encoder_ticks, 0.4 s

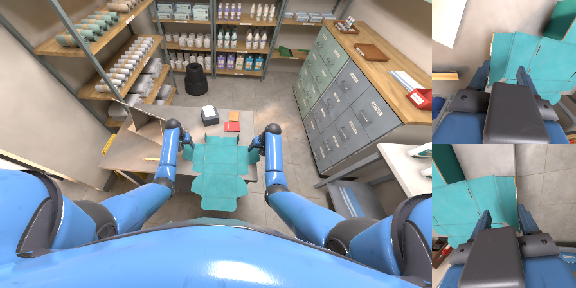R joints 4 20 78 10 -96 -3, 570 -213 70, 6 18 -98, 0 -98 -18, 61. L joints 4 20 78 10 -96 -2, 571 213 71, 5 -17 -98, 0 -99 17, 61. Torso joints 744. Base. Camera 98 4 857, 54 3 -84, 6 -100 0
2099,2279,2933,2167,960,2016,61,2095,2280,2934,2163,957,2021,61,744,0,0,2048

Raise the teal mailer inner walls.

2127,2284,2913,2170,970,1981,60,2126,2286,2909,2170,968,1988,61,744,0,0,2048
